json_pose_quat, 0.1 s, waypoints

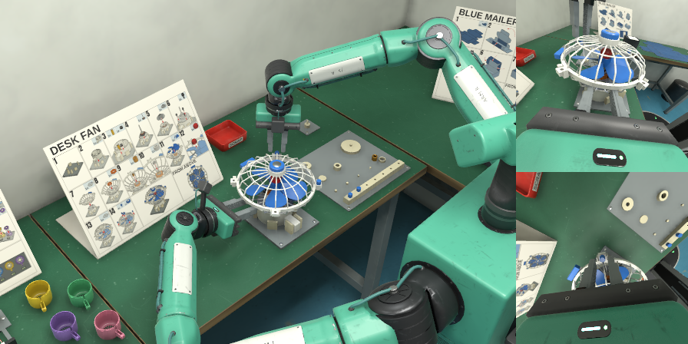R 660 -26 152, 0 0 -100, -72 -69 0, 22. L 587 148 101, -2 -97 -26, -100 2 0, 31. Base. Camera -218 899 1168, 54 -53 -65, -69 -72 1
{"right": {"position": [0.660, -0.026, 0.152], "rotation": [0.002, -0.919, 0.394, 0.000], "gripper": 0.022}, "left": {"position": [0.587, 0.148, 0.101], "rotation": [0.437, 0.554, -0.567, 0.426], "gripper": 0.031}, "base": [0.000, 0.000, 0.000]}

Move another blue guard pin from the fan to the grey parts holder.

{"right": {"position": [0.660, -0.027, 0.148], "rotation": [0.001, -0.920, 0.393, 0.000], "gripper": 0.018}, "left": {"position": [0.587, 0.147, 0.101], "rotation": [0.431, 0.560, -0.568, 0.423], "gripper": 0.001}, "base": [0.000, -0.001, 0.000]}
